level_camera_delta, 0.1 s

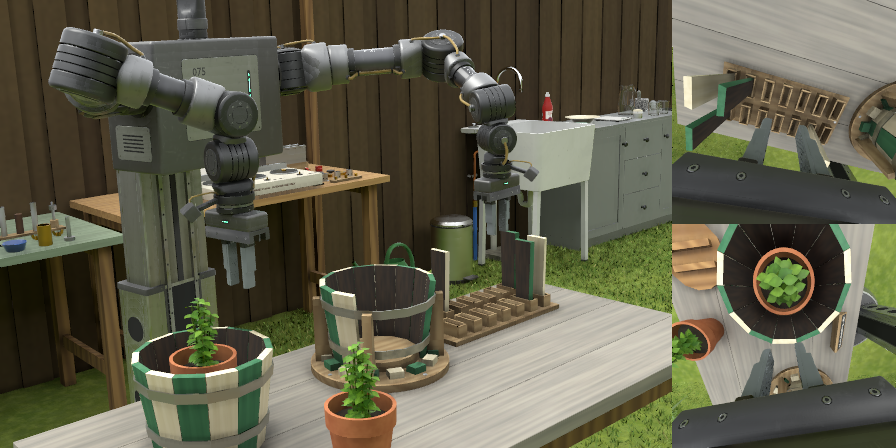R -182 407 1418, 1 100 0, -76 1 66, 30. L 353 453 1915, 1 100 2, -75 2 -66, 33. Base. Camera 684, -1 22 98, 100 4 0

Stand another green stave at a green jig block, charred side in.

R500500500 L554502545498503501500 B500500500
